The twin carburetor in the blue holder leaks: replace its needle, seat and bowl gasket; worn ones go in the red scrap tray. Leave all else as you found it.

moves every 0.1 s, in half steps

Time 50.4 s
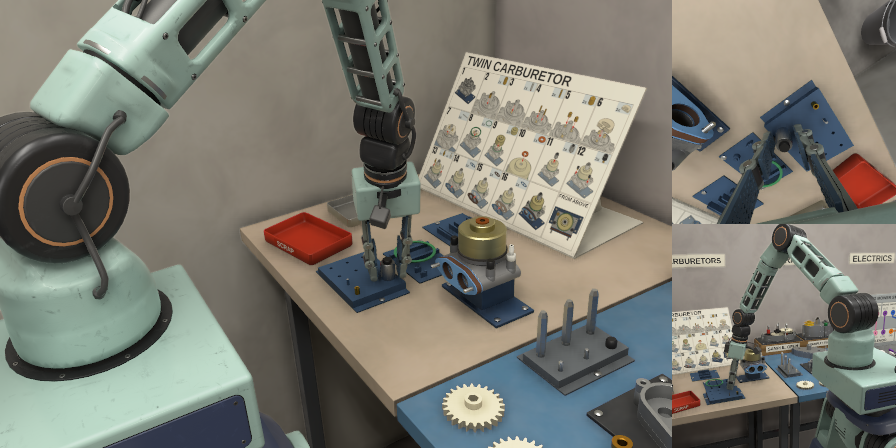C527 R506639487498598521401500489034e490498427

R502442500498506500540
R504422498496528500540
R509416495492552501540
R523416491488566501538
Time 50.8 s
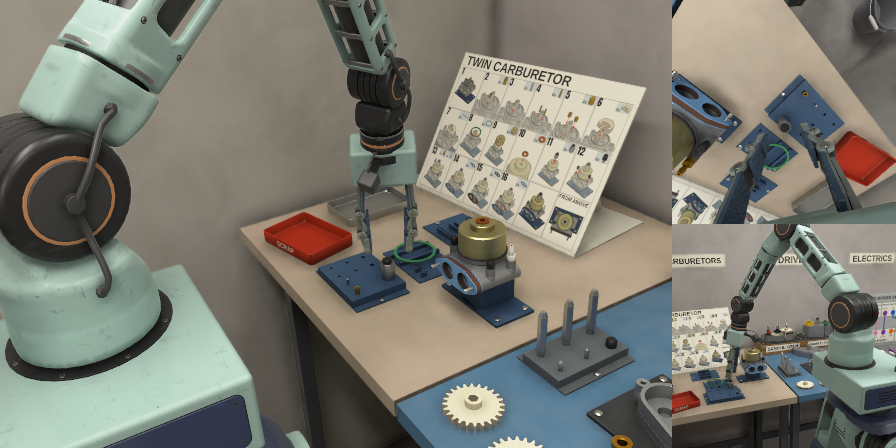C527 R508624486501598518400499510059e481488424

R539420485488570501500
R556432477488572503500
R567444470491572505500
R577462467491570505500
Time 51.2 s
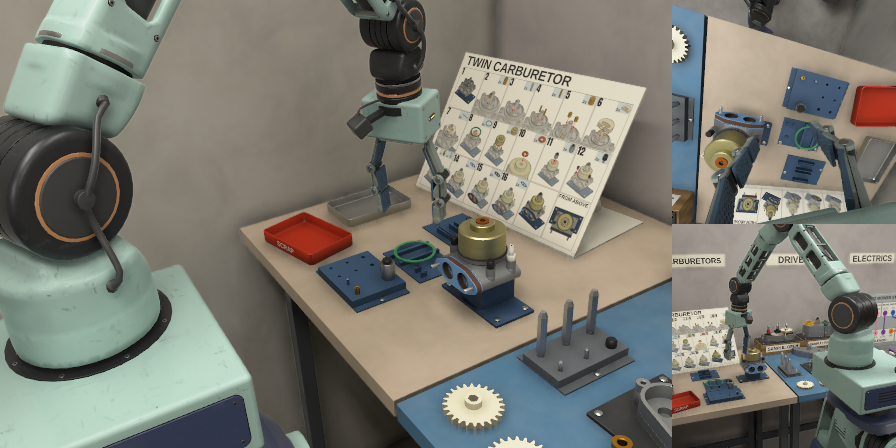C527 R518609482506599509420499560084e472482424

R582474464491570507500
R584488464493570507500
R584496464495568507500
R565506470497554506500
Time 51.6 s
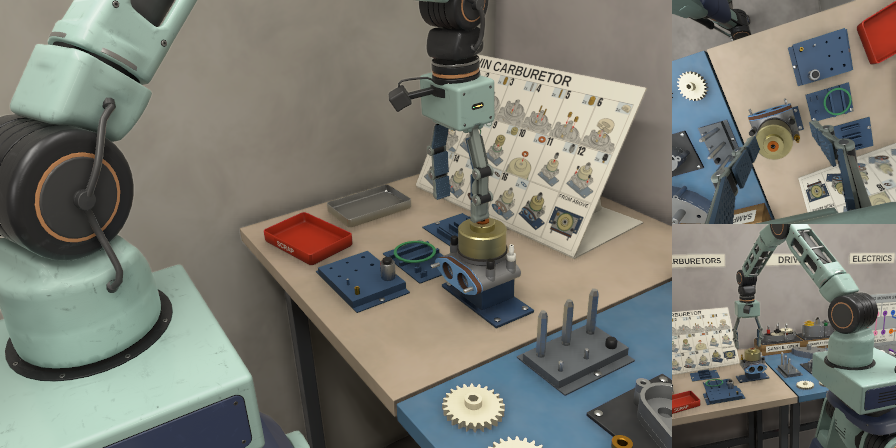C527 R536605474502600501461500592084e478488427

R544514481496538504500
R521512490498520502500
hold
hold
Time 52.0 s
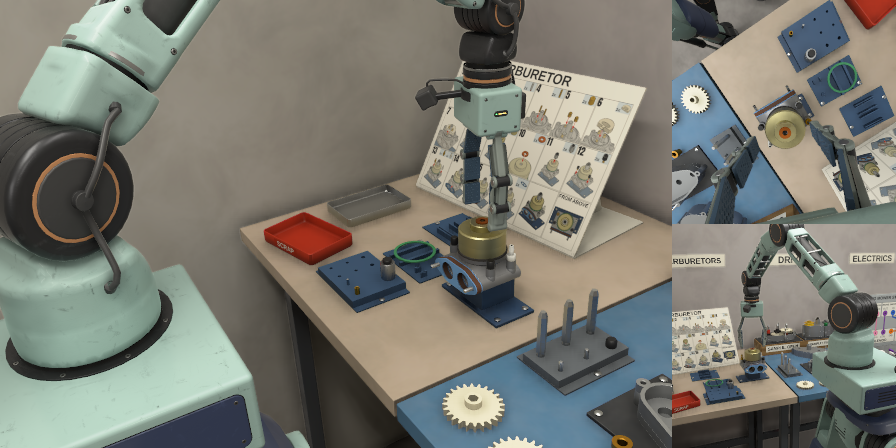C527 R542607471499600500479500598084e482492428

hold
R500516502
R500532502
R498540502
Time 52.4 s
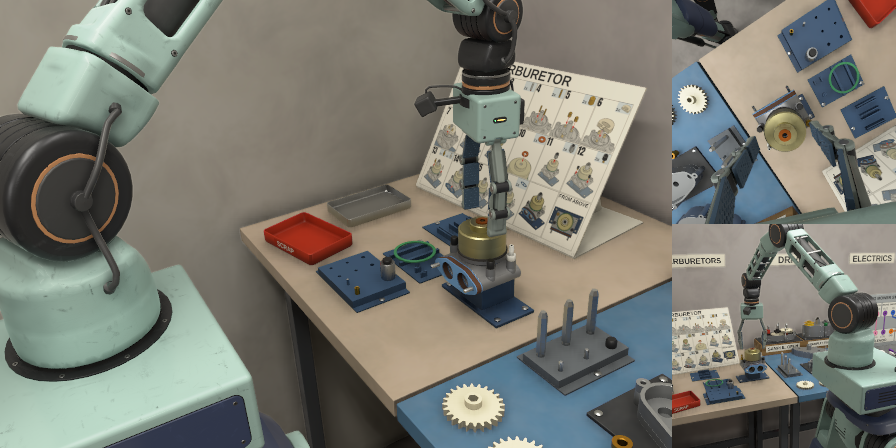C527 R542610471499600500478500598084e482493429

R498534500
R498520500
R500506500
hold
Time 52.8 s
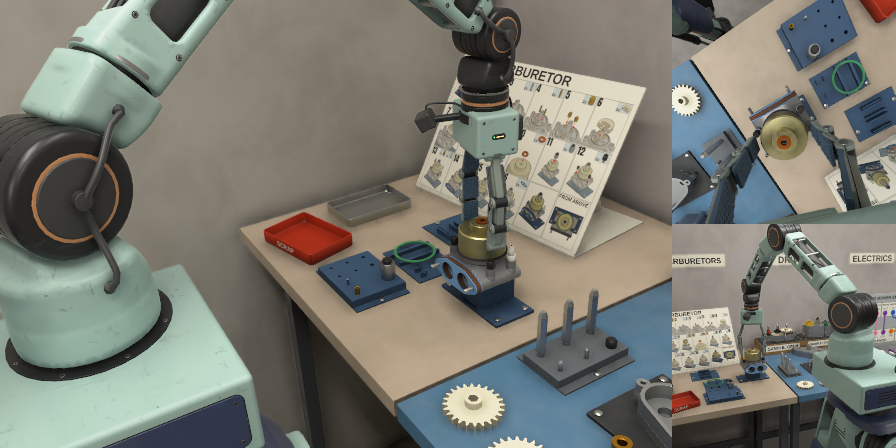C527 R542615472500600500478500598084e483495430

R500500500500500500480
hold
hold
hold
